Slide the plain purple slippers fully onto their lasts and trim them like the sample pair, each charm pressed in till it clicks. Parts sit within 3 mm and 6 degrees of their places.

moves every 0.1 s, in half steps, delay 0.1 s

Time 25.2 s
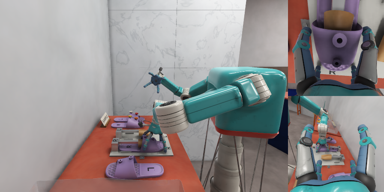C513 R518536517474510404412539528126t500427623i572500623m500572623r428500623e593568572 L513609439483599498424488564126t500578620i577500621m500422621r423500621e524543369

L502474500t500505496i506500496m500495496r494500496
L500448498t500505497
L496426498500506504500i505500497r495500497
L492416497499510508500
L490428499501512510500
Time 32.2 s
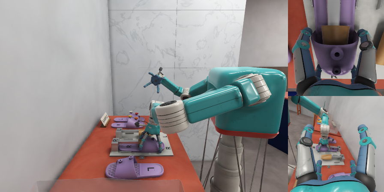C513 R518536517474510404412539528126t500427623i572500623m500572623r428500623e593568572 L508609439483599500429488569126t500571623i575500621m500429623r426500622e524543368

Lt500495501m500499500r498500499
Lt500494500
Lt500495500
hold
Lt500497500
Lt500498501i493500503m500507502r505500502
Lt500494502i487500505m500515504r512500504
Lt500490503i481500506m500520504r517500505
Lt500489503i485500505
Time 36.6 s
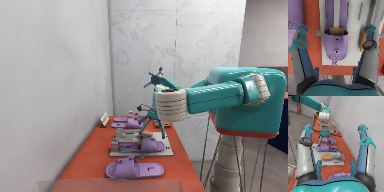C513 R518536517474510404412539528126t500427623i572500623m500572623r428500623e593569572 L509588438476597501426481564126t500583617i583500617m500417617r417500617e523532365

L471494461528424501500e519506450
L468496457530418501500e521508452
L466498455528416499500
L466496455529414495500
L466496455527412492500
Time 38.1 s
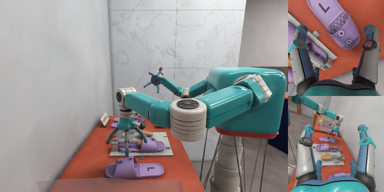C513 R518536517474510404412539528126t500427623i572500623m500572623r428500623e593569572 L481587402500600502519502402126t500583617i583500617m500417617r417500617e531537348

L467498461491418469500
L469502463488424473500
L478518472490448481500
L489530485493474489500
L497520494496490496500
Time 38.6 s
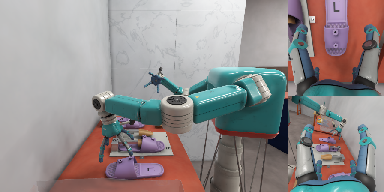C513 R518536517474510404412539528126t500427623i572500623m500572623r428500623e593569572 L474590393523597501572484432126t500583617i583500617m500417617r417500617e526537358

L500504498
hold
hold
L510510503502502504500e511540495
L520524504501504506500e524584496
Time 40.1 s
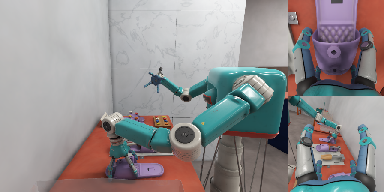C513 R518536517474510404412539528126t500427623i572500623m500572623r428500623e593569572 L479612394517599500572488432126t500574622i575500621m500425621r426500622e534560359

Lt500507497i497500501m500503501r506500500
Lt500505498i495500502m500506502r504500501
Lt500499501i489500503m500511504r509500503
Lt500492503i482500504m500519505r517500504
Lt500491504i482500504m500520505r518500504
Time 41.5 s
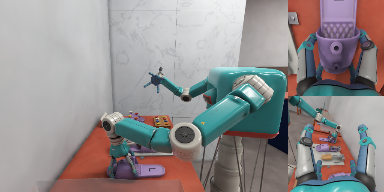C513 R518536517474510404412539528126t500427623i572500623m500572623r428500623e593569572 L479611394517599500572488432120t500570623i559500626m500437625r439500625e534560359

L502446500i493500501m499511502e496492500
L502454500m499511502e498498504
L502466500m498510502e497500506
L500480500i494501501m498510502r512501502
Lt499497501i494501501m498510502r512501502
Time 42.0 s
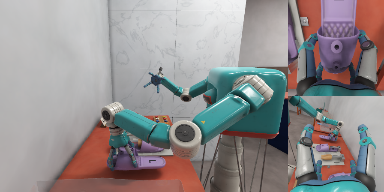C513 R518536517474510404412539528126t500427623i572500623m500572623r428500623e593569572 L479600394517599501572488432117t500569624i558500626m500438625r440500625e533558359

L502496500t499497501i494501501m498510502r512501502
Lt499498501i495501501m498510502r512501502
Lt499498500i495501500m498510501r512501501
Lt499498500i495501500m498510501r512501501
L510492505502508500500t499498500i495501500m498510501r512501501
L522480518504522500500t499498501i495501501m497509502r511501501
L537466534508540501500t499498501i495501501m497509502r511501501e502486482
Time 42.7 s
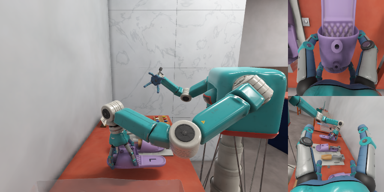C513 R518536517474510404412539528126t500427623i572500623m500572623r428500623e593569572 L479599394517599501572488432115t500568624i557500626m500439626r441500626e533558359

L552456547510556503500t499498501i495501501m497509502r511501501e497466472
L561454554510564503500t499498500i495501501m497509501r511501501e492454473
L565456556510568501500t499498500i496502500m497509501r511502501e490448479
L565456558512568499500t499498500i496502500m497509501r511502501e487444487
L567460558512568499500t499499500i496502500m497509501r512502501e484442495
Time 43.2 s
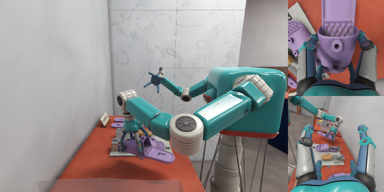C513 R518536517474510404412539528126t500427623i572500623m500572623r428500623e593569572 L493589407515599500527496404115t500567624i557500626m500439626r441500626e532549353

L567464558510568501500t499499501i496502501m497509502r512502501e484442503
L565468556510568501500t499499501i496502501m497509502r511502501e483446510
L563470556510568501500t499498501i496502501m497509502r511502501e484466521
L565474556510568501500t499498500i496502500m497509501r511502501
L565476558510570501500t499498500i496502500m496509501r511502501
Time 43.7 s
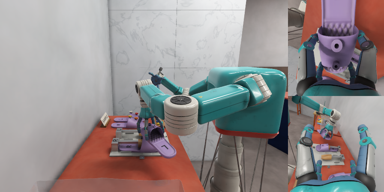C513 R518536517474510404412539528126t500427623i572500623m500572623r428500623e593568572 L509581421514599500470505405115t500568624i557500626m500439626r442500626e527535355

L565478558510570501500t499498500i496502500m496509501r512502501e482488543
L565482558510568501500t499499501i496502501m496508501r512502501e482480547
L563486556510566501500t499499501i496502501m496508501r512502501e483488551
L563488556508568501500t499499501i496502501m496508501r512502501
L565490558508568501500t499498500i496502500m496508501r512502501
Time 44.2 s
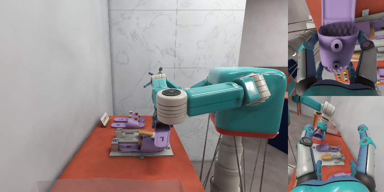C513 R518536517474510404412539528126t500427623i572500623m500572623r428500623e593569572 L528575439513599500415511449115t500567624i557500626m500440626r442500626e523533367

L565494558508568501500t499498500i496502500m496508501r512502501
L565498556510568503500t499498500i496502500m496508501r512502501
L563502556510568503500t499499501i496502501m496508502r512502501
L563504558508568501500t499499501i496502501m496508502r512502501
L565508558506568501500t499499501i496502501m496508502r512502501
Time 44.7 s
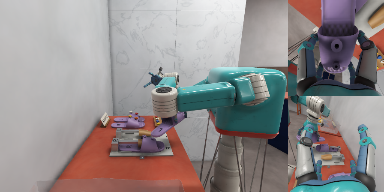C513 R518536517474510404412539528126t500427623i572500623m500572623r428500623e593569572 L545575454511599500401511513114t500567624i557500626m500439626r442500626e520534386

L565512558508570503500t499498500i496502501m496509501r512502501
L558534550508562501500t499498500i496502501m496509501r512502501
L545564538506546501500t499499500i496502500m496508501r512502501
L524584522504528502500t499499500i496502500m496508501r512502501
L507584509502512504500t499499500i496502500m496508501r512502501
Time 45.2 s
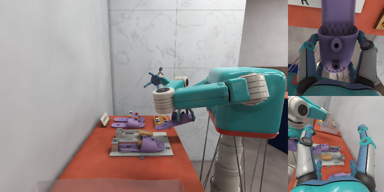C513 R518536517474510404412539528126t500427623i572500623m500572623r428500623e593569572 L560584469510600499425508565114t500567624i557500627m500440626r442500626e523539404

L490574501501502510500t499499500i496503500m496508501r512503501
L472560499500498518500t499499500i497503500m495508501r512503501
L460546498500498522500t499499501i497503501m495508502r513503501
L450536499500500522500t499499500i497503501m495508501r513503501
L444524499500500518500t499499500i496503501m495508501r512503501
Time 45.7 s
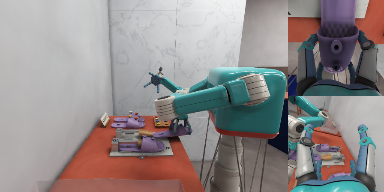C513 R518536517474510404412539528126t500427623i572500623m500572623r428500623e593569572 L555603470498600499428499569114t500567624i557500626m500440626r442500626e525547405

L438514498501500512500t499499500i496503501m495508501r512503501
L436506498499500506500t499499500i496503500m495508501r512503501
L436502500500500504500t499499500i496503500m495508501r513503501
L440500500t499499500i496503500m495508501r513503501
L448500499502500502500t499499501i497503501m495508501r513503501
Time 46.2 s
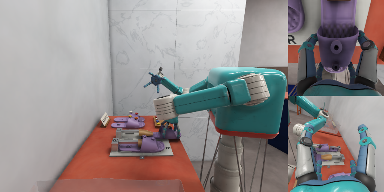C513 R518536517474510404412539528126t500427623i572500623m500572623r428500623e593569572 L540608470488599499428492569114t500567624i557500626m500440626r442500626e524545402

L464500499t499499501i497503501m495508501r513503501
L484498499t499499501i496503501m495508501r512503501
Lt499499500i496503501m495508501r512503501
Lt499499500i496503500m495508501r512503501
Lt499499500i496503500m495507501r513503501
L490498501500500502500t498499500i496503500m495507501r513503501
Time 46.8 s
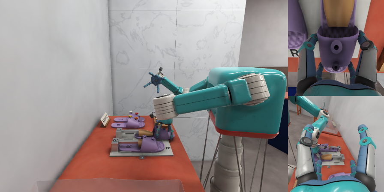C513 R518536517474510404412539528126t500427623i572500623m500572623r428500623e593569572 L530608469486599499429490569114t500567624i557500626m500440626r442500626e523544399

L468500503500500504500t498499500i497503501m495507501r513503501
L447500503502500504500t498499500i497503501m495508501r513503501
L438500500t498499500i496503501m495508501r513503501
L442498499500502502500t498499501i496503501m495508502r513503501
L456498500500502502500t498499501i496503501m495508502r513503501
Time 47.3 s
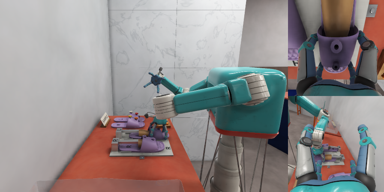C513 R518536517474510404412539528126t500427623i572500623m500572623r428500623e593569572 L520609470484599500429489569114t500566624i557500626m500440625r443500626e523543399

L468498501t498499501i496503501m495508502r513503501
L476498500t498499500i496503500m495508501r513503501
L484498499t498499500i496503500m495508501r513503501
L494498499t498499500i497503500m495508501r513503501
Lt498499500i497503501m495508501r513503501
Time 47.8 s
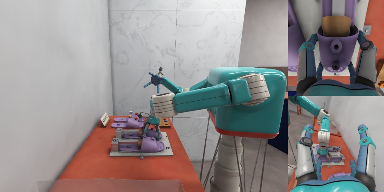C513 R518536517474510404412539528126t500427623i572500623m500572623r428500623e593569572 L511609470483599500430488570114t500567624i557500626m500439626r443500626e523542399

Lt498499500i497503501m495508501r513503501
Lt498499500i496503501m495508501r513503501
Lt498499500i496503500m495508501r513503501
L502498500500498500500t498499500i496503500m495508501r513503501
Lt499500501i498502501m497504501r506502501
Lt500500501i500500501m500500501r501500500
Lt500501500i502500500m500498500r498500500
Lt500503499i503500500m500497500r497500500
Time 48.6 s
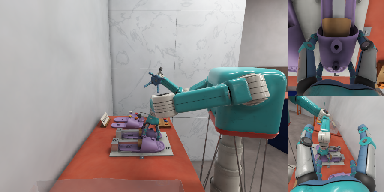C513 R518536517474510404412539528126t500427623i572500623m500572623r428500623e593569572 L510609470483599500429488569115t500567625i558500627m500438626r442500626e523542399

Lt500504499i504500500m500497500r497500501
L502498498t500509497i512500497m500490497r490500499
Lt500509496i516500494m500485494r483500495
Lt500507497i513500495m500489495r481500493
Lt500503498r489500495
Li504500498m500498499r497500498
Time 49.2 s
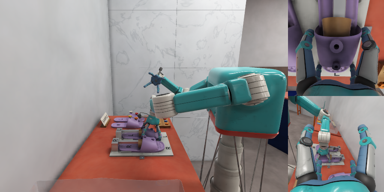C513 R518536517474510404412539528126t500427623i572500623m500572623r428500623e593569572 L511609470483599500429488569126t500577621i573500623m500425622r426500622e523542399

Lm500499500
hold
Lt500499501
Li501500500
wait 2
Rt500508500i492500500m500492500r508500500 L502476500t500506496i505500496m500494496r494500496
Rt500512500i488500500m500488500r512500500 L502450498t500507495
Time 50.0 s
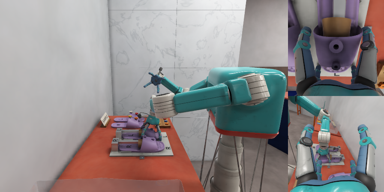C513 R518536517474510404412539528126t500427623i572500623m500572623r428500623e593569572 L510609470483599500429488569126t500578621i578500621m500423621r423500621e523542399

Rt500511500i489500500m500489500r511500500 L500426496t500505497r495500497
Rt500509499i490500499m500490499r510500499 L499412492500500502500
Rt500506500i490500500m500490500r510500500 L498410474501500506500
Rt500505500i489500500m500489500r511500500 L496416451501500510500i501500500
Rt500505500i488500500m500488500r512500500 L492426433503500512500
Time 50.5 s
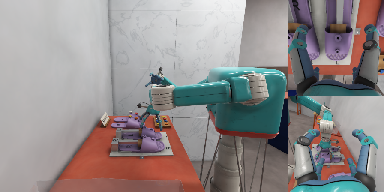C513 R518536517474510404412539528101t500442623i557500623m500557623r443500623e593569572 L510590467481598500429486569126t500584617i582500617m500417617r417500617e520532395

Rt500506500i489500500m500489500r511500500 L489434423505502514500
Rt500508500i489500500m500489500r511500500 L490438417505502516500
Rt500508500i488500500m500488500r512500500 L490440417505500516500
Rt500509500i488500500m500488500r512500500 L489440419505500514500
Rt500508500i488500500m500488500r512500500 L489440419503502514500
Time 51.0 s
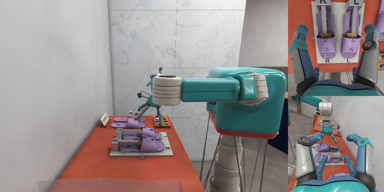C513 R518536517474510404412539528075t500452623i541500623m500541623r459500623e593569572 L507572447467594504433474569126t500583617i583500617m500417617r417500617e521521372

Rt500511500i494500500m500494500r506500500 L490440417503502516500
Rt500512500i494500500m500494500r506500500 L489440419505500516500
Rt500512500 L489440419505500514500
Rt500509498i484500495m500484495r516500495 L489440419505500514500
Rt500503500i499500500m500499500r501500500 L489442421505500516500
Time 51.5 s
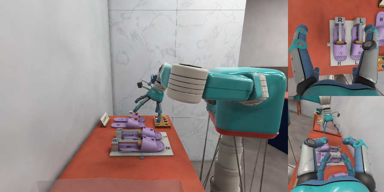C513 R518536517474510404412539528048t500468623i529500624m500529624r471500624e593569572 L503556425454588509438461568126t500583617i583500617m500417617r417500617e531512348

Rt500502500 L491446427503500514500e565466430
L493458443503502510500
L496470461501502508500
Ri501500500m500501500r499500500 L498484480500500504500
hold
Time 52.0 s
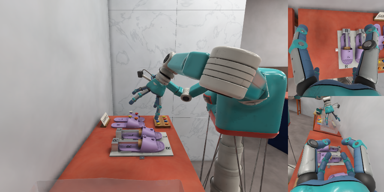C513 R518536517474510404412539528042t500472623i527500623m500527623r473500623e593568572 L500544407444582512444452567126t500583617i583500617m500417617r417500617e546505331

hold
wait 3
R502496500
R504494500
hold
hold
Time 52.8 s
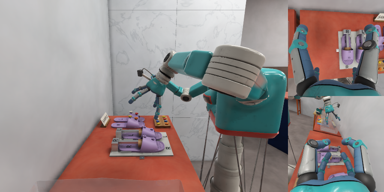C513 R518535517474510404412539528042t500472623i528500623m500528623r472500623e593568572 L500544407444582511444452567126t500583617i583500617m500417617r417500617e547504330

hold
B499500503
B497500513
B494500529
R505496494 L506496497 B491500544
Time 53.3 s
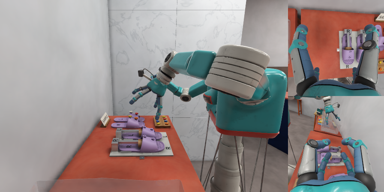C513 R518535516475510404412540527042t500472623i528500623m500528623r472500623e592568572 L501544405444582511443452567126t500583617i583500617m500417617r417500617e549504329

R503496494 B488502555
L502498498 B486503565
B485504575
R500498498 L500498498 B485506582
L501496498 B485508583
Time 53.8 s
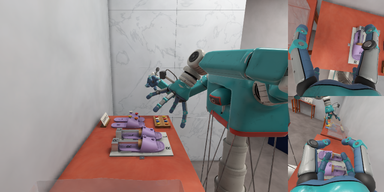C513 R515535496494510401409539510042t500472623i528500623m500528623r472500623e577568564 L519544384443582500432452555126t500583617i583500617m500417617r417500617e580504318

B486509583
B487511578
B489513567
B492515554
R499498502 B495517538
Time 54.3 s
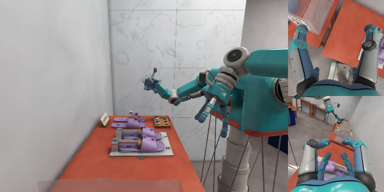C513 R515535469517510402409539488042t500472623i528500623m500528623r472500623e560568551 L545543361444582487421452537126t500583617i583500617m500417617r417500617e617504312

L497500501
hold
R503496502
hold
L502496501
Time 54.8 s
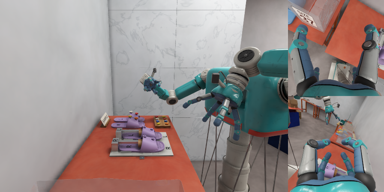C513 R515535464521510403409539484042t500472623i528500623m500528623r472500623e556568547 L550544358445582484419452534126t500583617i583500617m500417617r417500617e627504312

R501498503
hold
hold
hold
L500498500
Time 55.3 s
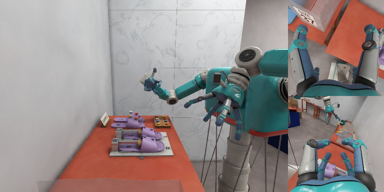C513 R516535464522510403410539484042t500472623i528500623m500528623r472500623e556568547 L551543358445582484419452533126t500583617i583500617m500417617r417500617e628504312

L500498500 B500500500
R500498500502502501500
R502496497502504504500
R488502497504508508500 L498498503
R478506493507512512500
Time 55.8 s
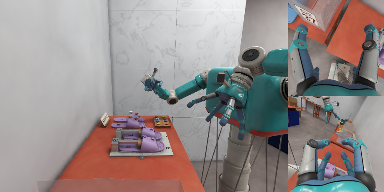C513 R515535463520512403409538485042t500472623i528500623m500528623r472500623e555568547 L552543357445582483419452533126t500583617i583500617m500417617r417500617e630504312

R478504493506516516500 L501496503500502500500
R481502490508518520500 L506494502
R471504486511520524500e493484510 L504496501
R460504484512524529500e492480512 L501498498500498500500
R455500488511524534500e492480512
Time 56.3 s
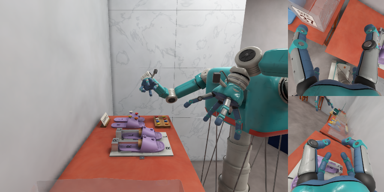C513 R506538460501522403402521504042t500472623i528500623m500528623r472500623e554566549 L550543358445582484419452534126t500583617i583500617m500417617r417500617e628504312

R458494492513526539500e492480512 L506498499
R455488492511526545500e494480513
R453482496512526551500e494476513
R455472499512526558500e493474515
R461460501511524564500e495474516
